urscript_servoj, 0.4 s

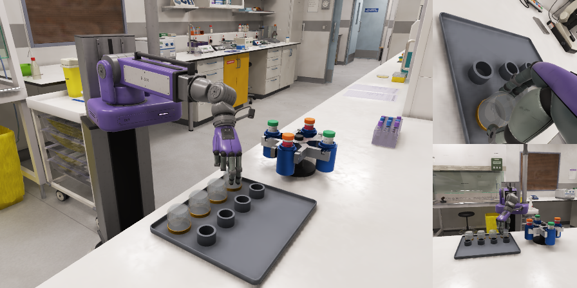R joints -15 87 28 -27 -60 49, 649 95 45, 0 0 -100, 90 -44 0, 49, tips 15 15 122, 24 80 123, 6 78 124, -9 31 78, -18 32 70. Torso joints 672. Base. Camera 1284 -375 454, -78 51 -37, 55 84 0
servoj([-0.2571, 1.5191, 0.028, -0.4689, -1.0472, 0.8509])
rq_move(121)
set_thumb([0.015, 0.015, 0.122])
set_index([0.024, 0.080, 0.123])
set_middle([0.006, 0.078, 0.124])
set_ring([-0.009, 0.031, 0.078])
set_little([-0.018, 0.032, 0.070])
set_torso([0.672])
set_base([0.000, 0.000, 0.0000])

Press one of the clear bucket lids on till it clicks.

servoj([-0.2569, 1.5291, 0.028, -0.4660, -1.0559, 0.8454])
rq_move(170)
set_thumb([0.017, 0.045, 0.113])
set_index([0.023, 0.069, 0.122])
set_middle([0.006, 0.060, 0.118])
set_ring([-0.009, 0.030, 0.074])
set_little([-0.017, 0.031, 0.066])
